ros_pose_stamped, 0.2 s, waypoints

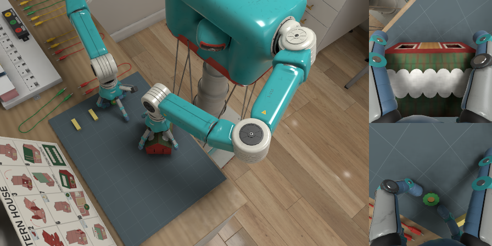R 436 -142 18, 1 0 -100, 99 -15 1, 38, tips 0 -25 111, 95 0 110, 0 26 111, -92 0 112. L 412 86 61, 0 0 -100, 1 100 0, 126, tips 0 84 116, 84 0 116, 0 -84 116, -84 0 116. Base. Camera 707 453 1017, -35 -31 -88, -71 70 4
right_pose: {position: {x: 0.4356, y: -0.1417, z: 0.0181}, orientation: {x: 0.757, y: 0.653, z: 0.002, w: 0.005}}
right_gripper: {position: 0.0378}
right_thumb: {thumb_x: 0.0000, thumb_y: -0.0255, thumb_z: 0.1109}
right_index: {index_x: 0.0951, index_y: 0.0000, index_z: 0.1096}
right_middle: {middle_x: 0.0000, middle_y: 0.0257, middle_z: 0.1111}
right_ring: {ring_x: -0.0924, ring_y: 0.0000, ring_z: 0.1119}
left_pose: {position: {x: 0.4118, y: 0.0859, z: 0.0611}, orientation: {x: 0.004, y: 1.000, z: 0.001, w: 0.002}}
left_gripper: {position: 0.1261}
left_thumb: {thumb_x: 0.0000, thumb_y: 0.0839, thumb_z: 0.1162}
left_index: {index_x: 0.0841, index_y: 0.0000, index_z: 0.1162}
left_middle: {middle_x: 0.0000, middle_y: -0.0840, middle_z: 0.1162}
left_ring: {ring_x: -0.0837, ring_y: 0.0000, ring_z: 0.1160}
base: {forward: 0.0000, left: 0.0000, turn_left: 0.000}

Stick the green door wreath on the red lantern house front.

right_pose: {position: {x: 0.4357, y: -0.1417, z: 0.0183}, orientation: {x: 0.754, y: 0.656, z: 0.001, w: -0.001}}
right_gripper: {position: 0.0250}
right_thumb: {thumb_x: 0.0000, thumb_y: -0.0191, thumb_z: 0.1110}
right_index: {index_x: 0.0969, index_y: 0.0000, index_z: 0.1086}
right_middle: {middle_x: 0.0000, middle_y: 0.0179, middle_z: 0.1112}
right_ring: {ring_x: -0.0960, ring_y: 0.0000, ring_z: 0.1085}
left_pose: {position: {x: 0.4119, y: 0.0860, z: 0.0613}, orientation: {x: 0.004, y: 1.000, z: 0.001, w: 0.001}}
left_thumb: {thumb_x: 0.0000, thumb_y: 0.0775, thumb_z: 0.1203}
left_index: {index_x: 0.0773, index_y: 0.0000, index_z: 0.1209}
left_middle: {middle_x: 0.0000, middle_y: -0.0772, middle_z: 0.1210}
left_ring: {ring_x: -0.0790, ring_y: 0.0000, ring_z: 0.1192}
base: {forward: 0.0009, left: 0.0000, turn_left: -0.001}
